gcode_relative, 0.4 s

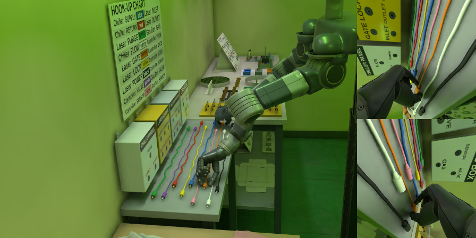R 490 -362 13, 5 -71 -71, 100 2 6, 9, tips 14 30 124, 15 64 125, 6 44 74, -10 40 67, -22 39 60. L 488 262 12, 4 71 -70, -100 0 -6, 9, tips 12 -30 124, 15 -63 126, 7 -44 74, -10 -40 66, -21 -39 59. Base. Camera 266 1499 730, 23 -91 -34, -97 -21 -8

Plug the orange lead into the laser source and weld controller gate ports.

T1 G91 G1 X-0.1 Y0.3 Z-1.1 A0.0 B0.0 C0.0 S9.1
T2 G91 G1 X0.0 Y0.8 Z-0.6 A0.0 B0.0 C0.0 S9.3
T2 M100 (thumb) 1.5 0.5 0.6
